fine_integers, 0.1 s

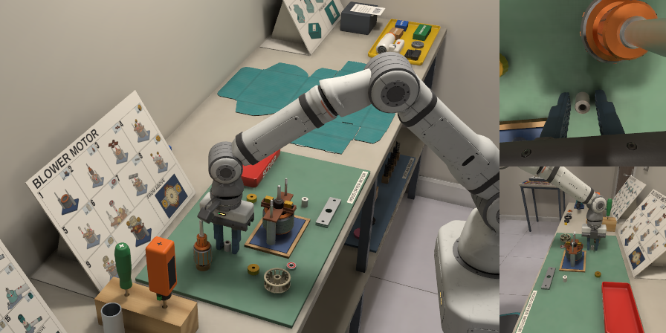R 654 111 22, 0 -1 -100, 97 -26 0, 28. Camera 421 1345 1067, 12 -82 -55, -99 -14 0
65435,11123,2211,24876,19123,-58,2817

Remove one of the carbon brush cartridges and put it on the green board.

65451,11125,2880,24878,19123,-31,2817
